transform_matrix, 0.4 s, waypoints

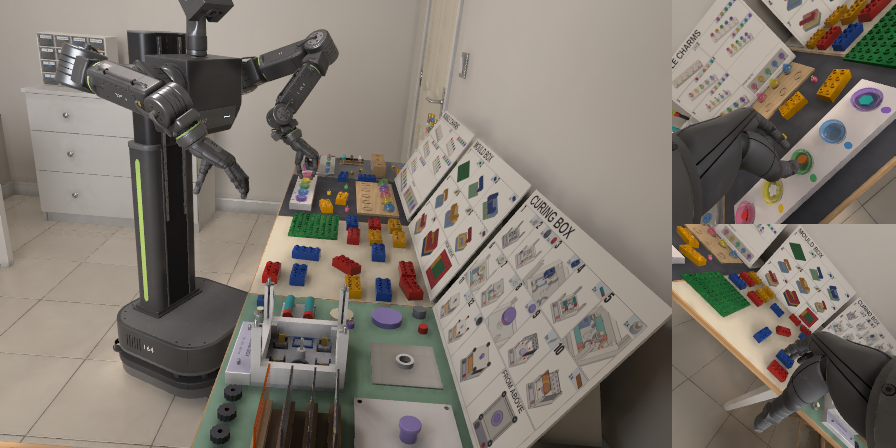R 519 -485 167, 0 0 -100, 87 49 0, 81, tips 13 -10 103, 18 89 104, 3 90 105, -11 90 102, -24 88 86. L 429 62 59, 0 -1 -100, -95 -31 0, 9, tips 13 -24 105, 13 -55 105, 5 -36 62, -8 -34 55, -18 -33 50. Base. Camera 1171 -1316 515, -39 85 -36, 90 44 8
right matrix: -0.495 0.869 0.001 0.519 0.869 0.495 0.002 -0.485 0.001 0.002 -1.000 0.167; gripper: 0.081; thumb: 0.013 -0.010 0.103; index: 0.018 0.089 0.104; middle: 0.003 0.090 0.105; ring: -0.011 0.090 0.102; little: -0.024 0.088 0.086
left matrix: 0.313 -0.950 0.004 0.429 -0.950 -0.313 -0.006 0.062 0.007 -0.002 -1.000 0.059; gripper: 0.009; thumb: 0.013 -0.024 0.105; index: 0.013 -0.055 0.105; middle: 0.005 -0.036 0.062; ring: -0.008 -0.034 0.055; little: -0.018 -0.033 0.050
base: 0.000 0.000 0.000

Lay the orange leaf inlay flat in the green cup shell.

right matrix: -0.494 0.870 0.001 0.520 0.870 0.494 0.002 -0.485 0.001 0.002 -1.000 0.166
left matrix: 0.313 -0.950 0.002 0.426 -0.950 -0.313 -0.005 0.061 0.006 0.000 -1.000 0.072; thumb: 0.013 -0.023 0.104
